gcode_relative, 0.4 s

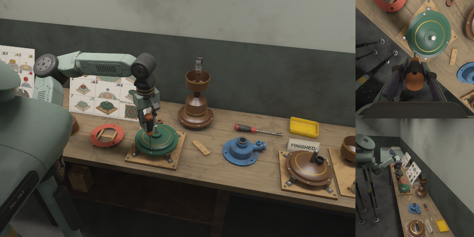R 533 -247 228, 0 0 -100, 70 -71 0, 30. Base. Camera -224 -529 934, 74 16 -65, 22 -98 1

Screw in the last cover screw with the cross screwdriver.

G91 G1 X-2.4 Y0.3 Z-0.2 A0.3 B-0.2 C51.6 S21.4
